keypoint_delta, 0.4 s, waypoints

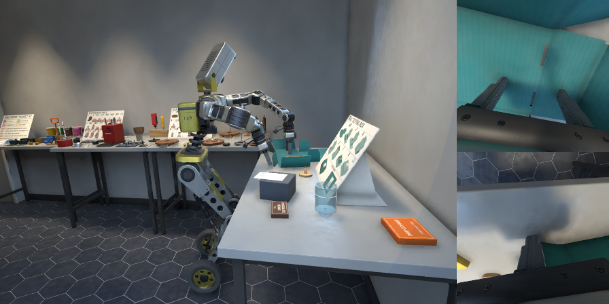R 194 394 1360, 35 94 -2, 5 0 100, 0. L 355 403 1638, 1 100 0, 7 0 100, 89. Base. Camera 418, -1 23 97, 100 6 0

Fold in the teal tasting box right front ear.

R537505486504498504504497504 L498511501500500504497500495 B500500500
